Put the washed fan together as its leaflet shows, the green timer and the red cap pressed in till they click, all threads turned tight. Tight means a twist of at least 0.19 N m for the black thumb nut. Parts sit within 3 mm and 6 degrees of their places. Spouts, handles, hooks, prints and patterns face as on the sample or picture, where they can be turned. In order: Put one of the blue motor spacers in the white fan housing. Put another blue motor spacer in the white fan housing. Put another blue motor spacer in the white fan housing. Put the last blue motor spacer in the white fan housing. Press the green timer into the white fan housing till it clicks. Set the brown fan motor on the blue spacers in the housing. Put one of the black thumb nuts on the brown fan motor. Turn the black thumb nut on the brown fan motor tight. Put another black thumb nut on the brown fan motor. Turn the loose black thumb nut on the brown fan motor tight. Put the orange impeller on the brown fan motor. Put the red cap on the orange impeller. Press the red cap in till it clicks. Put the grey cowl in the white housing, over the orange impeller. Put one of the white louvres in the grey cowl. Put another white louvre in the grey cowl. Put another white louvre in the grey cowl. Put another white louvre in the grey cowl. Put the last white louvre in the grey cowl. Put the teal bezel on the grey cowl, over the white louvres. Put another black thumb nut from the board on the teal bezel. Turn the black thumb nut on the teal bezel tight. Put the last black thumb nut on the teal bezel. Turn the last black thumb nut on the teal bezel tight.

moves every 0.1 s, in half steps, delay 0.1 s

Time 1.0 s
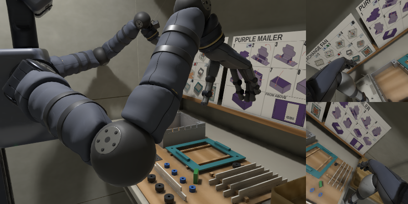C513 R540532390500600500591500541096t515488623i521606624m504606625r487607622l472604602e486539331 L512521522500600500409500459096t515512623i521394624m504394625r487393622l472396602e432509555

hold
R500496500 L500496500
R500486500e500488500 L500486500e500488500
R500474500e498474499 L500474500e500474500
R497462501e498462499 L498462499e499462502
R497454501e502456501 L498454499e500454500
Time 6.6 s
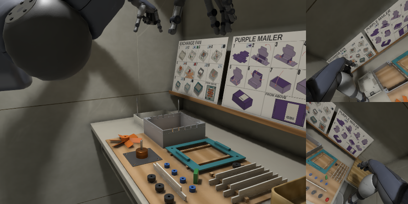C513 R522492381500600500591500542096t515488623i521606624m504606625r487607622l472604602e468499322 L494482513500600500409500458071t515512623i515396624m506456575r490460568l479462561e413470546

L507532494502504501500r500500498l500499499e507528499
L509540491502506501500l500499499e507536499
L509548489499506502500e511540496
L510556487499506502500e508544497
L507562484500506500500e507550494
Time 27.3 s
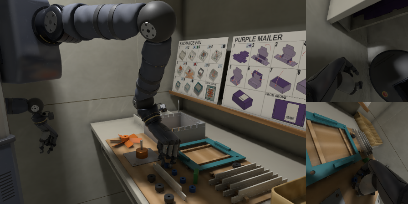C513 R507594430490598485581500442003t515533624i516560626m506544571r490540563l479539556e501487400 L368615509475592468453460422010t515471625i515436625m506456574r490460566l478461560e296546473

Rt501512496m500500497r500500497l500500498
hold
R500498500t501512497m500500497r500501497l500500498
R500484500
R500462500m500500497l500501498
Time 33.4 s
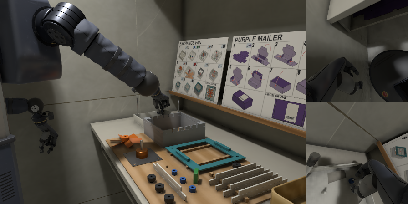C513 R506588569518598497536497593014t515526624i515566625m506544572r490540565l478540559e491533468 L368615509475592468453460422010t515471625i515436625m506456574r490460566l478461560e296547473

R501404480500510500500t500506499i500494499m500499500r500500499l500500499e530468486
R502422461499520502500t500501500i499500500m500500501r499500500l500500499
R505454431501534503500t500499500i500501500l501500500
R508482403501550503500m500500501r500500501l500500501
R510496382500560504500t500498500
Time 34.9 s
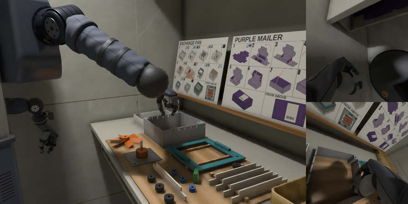C513 R512568487500600492597498476012t515527624i515566625m506543574r490540566l478539560e497525419 L368615509475591468453460422010t515471625i515436625m506456574r490460566l478461560e296546473

R510502373503566499500e503424423
R508502394501554498500
R505502420500542500500
R505502431500536500500
R506500434500534500500
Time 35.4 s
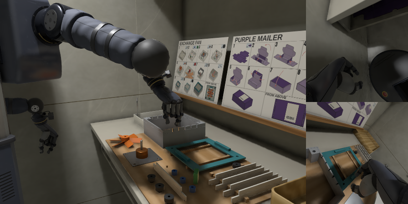C513 R514568459497600495573499432012t515527624i515566625m506543574r490540566l478539560e496508401 L368615509475592468453460422010t515471625i515436625m506456574r490460566l478461560e296546473

R504500435502532501500e486462466
R505500437501532498500e464508455
R503500437501532498500e452530453
R504500435501532498500
R506500411501544498500
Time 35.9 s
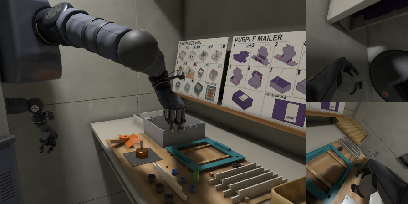C513 R515568441497600498549500413012t515527624i515566625m506543574r490540566l478539560e490503389 L368615509475592468453460422010t515471625i515436625m506456574r490460566l478461560e296546473

R508500386500558496500e419532443
R506502377500560496500e427510450
R506504386500556496500e440502463
R506524416499544497500e459508479
R505550446499530497500e479514494
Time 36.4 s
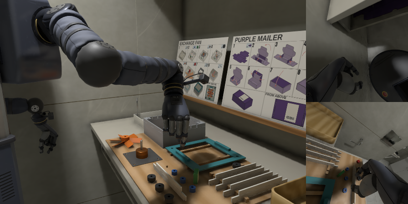C513 R517569412499600501500501400012t515527624i515566625m506543574r490540566l478539560e470509376 L368615509475592468453460422010t515471625i515436625m506456574r490460566l478461560e296546473

R502576474498514499500e496518504
R502588492498504499500e507520513
R502570501
R499544502
R499522502
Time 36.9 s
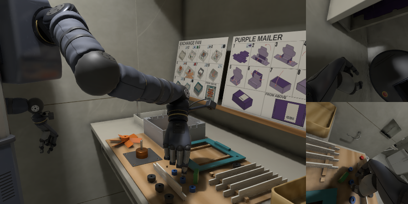C513 R517588407500600500490500400012t515527624i515566625m506543574r490540566l478539560e468514377 L368615509475592468453460422010t515471625i515436625m506456574r490460566l478461560e296546473

hold
hold
R500498500
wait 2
R497508501
R497516501
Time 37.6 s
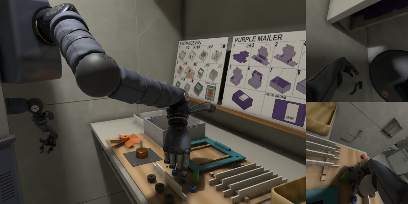C513 R517590407500600500491500400012t515527624i515566625m506543574r490540566l478539560e468515378 L368615509475592468453460422010t515471625i515436625m506456574r490460566l478461560e296546473

R497518501
R497518501
R500510500
hold
R500500500
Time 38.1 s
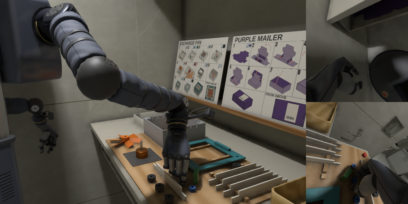C513 R517594407500600500491500400012t515527624i515566625m506543574r490540566l478539560e468517378 L368615509475592468453460422010t515471625i515436625m506456574r490460566l478461560e296546473

Rt500504500i500497500
Rt500505500i500496500
hold
Rt500504500i500496500
Rt500503500i500496500
Rt500504500i500496500
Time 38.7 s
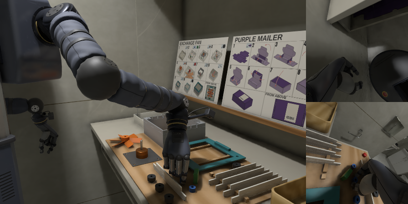C513 R517594407500600500491500400006t515532624i516562625m506543574r490540566l478539560e468517379 L368615509475592468453460422010t515471625i515436625m506456574r490460566l478461560e296546473

Rt500502499i500497499
Rt500506498i501494498m500500498r500500498l501500498
Rt501510496i502490496m500500497r500500497l501500497
Rt501511497
Rt501511497i502490497m500500497r500500497l501500497
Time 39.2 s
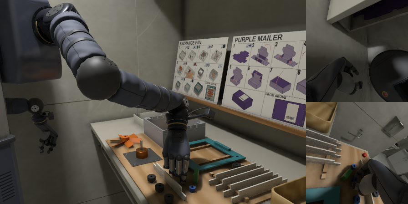C513 R517594407500600500491500400003t515533624i516560625m507544572r490540564l479539558e468517378 L368615509475592468453460422010t515471625i515436625m506456574r490460566l478461560e296546473

Rm500500497r500500497
Ri501490497m500500497l500500498
Rt501510497m500500497r500500497l500500498
hold
Rm500500497r500500497l500501498
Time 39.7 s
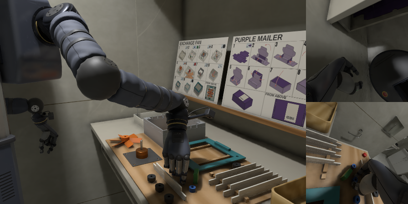C513 R517594407500600500491500400003t515534624i516561625m507544568r490540560l479539555e468517379 L368615509475592468453460422010t515471625i515436625m506456574r490460566l478461560e296546473

hold
R500496500m500500497r500501498l500501498
R500482500
R499462502e500482491
R499430502m500501498r499501499l500501499e498474486
R499408506500498500500e496472485
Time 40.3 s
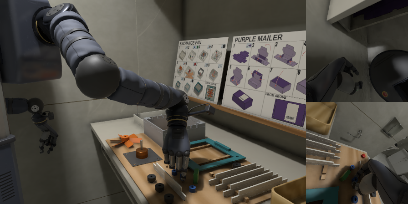C513 R517590407500600500491500400003t515534624i516561625m507544564r491541557l479541552e468515377 L368615509475591468453460422010t515471625i515436625m506456574r490460566l478461560e296546473

R499416529500490500500
R500438558500482500500r500501499
R501466592499472502500
R501486614499464502500e581480548
R501494619500462500500e591468559
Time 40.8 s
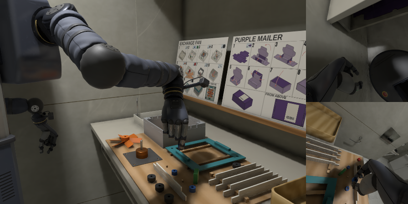C513 R517571419500600500504500400004t515534624i516561625m507545563r490542556l478541551e474510379 L368615509475592469453460422010t515471625i515436625m506456574r490460566l478461560e296547473

R499496614502464501500
R498496597502470501500
R500496576502476501500
R500496563502480501500e526514542
R500498563502480501500e508550538
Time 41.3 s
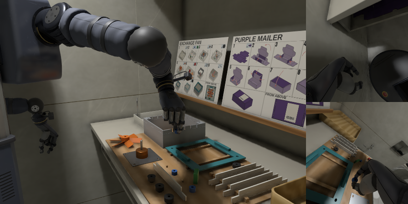C513 R517570447500600499534499406004t515534624i516561625m507545563r490542556l478541551e496501396 L368615510475592468453460422010t515471625i515436625m506456574r490460566l478461560e296547473

R498500566502478501500e513542545
R500498572500478500500e525518553
R500496576500476500500e531502558
R501496579503476499500e529498559
R499496587502472501500e527502567
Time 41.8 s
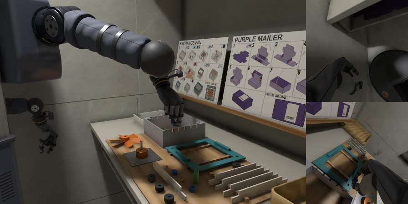C513 R516569465500600499553499415004t515534624i516561625m507545563r490542556l478541551e501509409 L368615509475592468453460422010t515471625i515436625m506456574r490460566l478461560e296547473

R498494597500468500500e524508577
R499494609501466498500e520514586
R500494621503462499500e511520589
R500494630502458501500e504524594
R499494631500458500500e498522597
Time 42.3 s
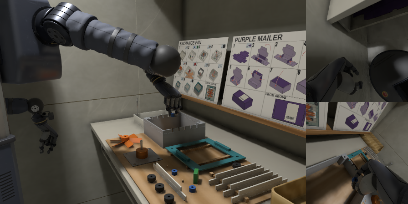C513 R516568494500600500576500435004t515534624i516561625m507545563r490542556l478541551e507512432 L368615509475592468453460422010t515471625i515436625m506456574r490460566l478461560e296547473

R498492629501460498500e494514597
R498494629503458499500
R499496627502458501500
R498496624500460500500
R499508609501466498500
